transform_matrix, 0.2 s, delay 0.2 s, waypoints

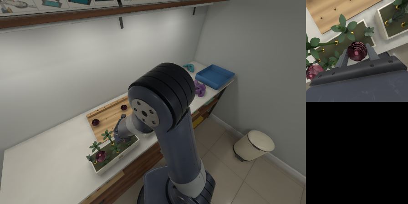R 348 268 135, 29 12 -95, 39 -92 0, 54. Base. Camera 19 144 774, 69 -8 -72, -11 -99 0
matrix: 0.871 0.395 0.291 0.348 0.375 -0.919 0.124 0.268 0.317 0.001 -0.949 0.135; gripper: 0.054
base: 0.000 0.000 0.000

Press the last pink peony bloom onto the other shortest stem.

matrix: 0.870 0.404 0.283 0.348 0.385 -0.915 0.121 0.268 0.307 0.004 -0.952 0.135; gripper: 0.066
base: 0.000 -0.001 0.000
